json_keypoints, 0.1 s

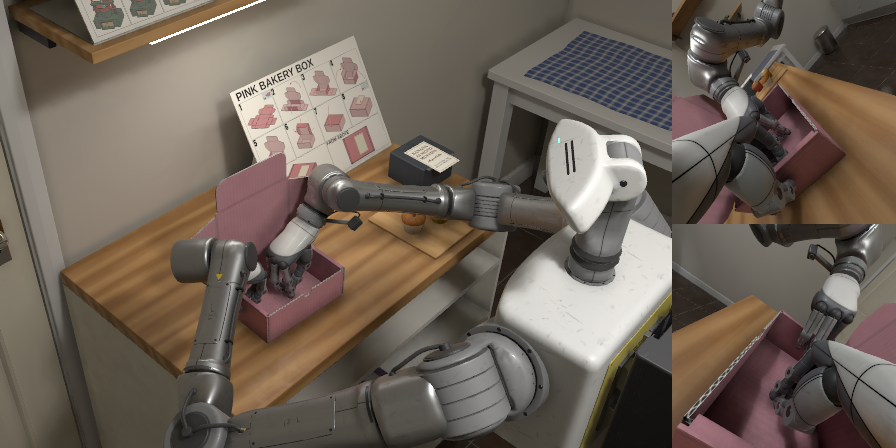R 640 -1 878, 0 7 -100, 8 99 7, 0, tips 18 47 130, 28 56 136, 7 53 134, -11 44 66. L 648 119 910, 20 -5 -98, 6 100 -3, 11, tips 17 -38 131, 25 -64 133, 6 -66 132, -11 -48 60. Base. Camera -237 875 2040, 51 -59 -62, -74 -67 3
{"right": {"points": [640.1, -9.7, 997.9, 639.4, -11.3, 877.5, 641.1, 8.6, 878.8], "thumb": [18.3, 46.8, 130.2], "index": [27.7, 55.6, 136.2], "middle": [6.8, 53.1, 134.1], "ring": [-11.0, 44.5, 65.5]}, "left": {"points": [623.7, 124.4, 1027.0, 649.2, 134.4, 909.1, 647.4, 103.6, 910.2], "thumb": [16.7, -37.5, 131.3], "index": [24.5, -63.5, 133.2], "middle": [6.0, -65.8, 132.5], "ring": [-11.4, -47.9, 60.5]}, "base": [0.0, 0.0, 0.000]}

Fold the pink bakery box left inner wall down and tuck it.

{"right": {"points": [640.5, -10.3, 988.8, 640.1, -13.8, 868.5, 641.8, 6.1, 869.6], "thumb": [18.1, 46.8, 130.0], "index": [28.3, 58.9, 136.9], "middle": [6.5, 53.0, 133.6], "ring": [-11.0, 44.5, 64.7]}, "left": {"points": [624.7, 124.1, 1029.5, 649.9, 132.9, 911.6, 648.3, 104.3, 912.6], "thumb": [17.6, -39.8, 130.7], "index": [24.5, -63.5, 133.3], "middle": [6.1, -66.0, 132.9], "ring": [-11.4, -48.3, 60.8]}}
